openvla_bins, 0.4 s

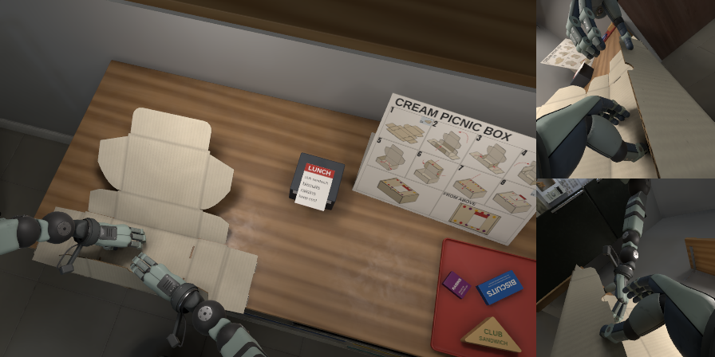R -281 222 991, -52 -7 85, -61 -67 -43, 61, tips 14 3 105, 18 77 105, 3 77 105, -10 77 102. L -361 174 1090, 0 36 93, -100 9 -3, 51, tips 13 -9 104, 17 -70 105, 4 -74 105, -11 -76 102. Base. Camera 1952, 0 -37 -93

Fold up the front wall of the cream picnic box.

135 136 126 129 127 128 180 127 128 128 128 128 128 128 128 128 128 128 128 128 128 128 128 128 128 176 128 128 128 128 128 128 128 128 128 128 128 128 128 128 128
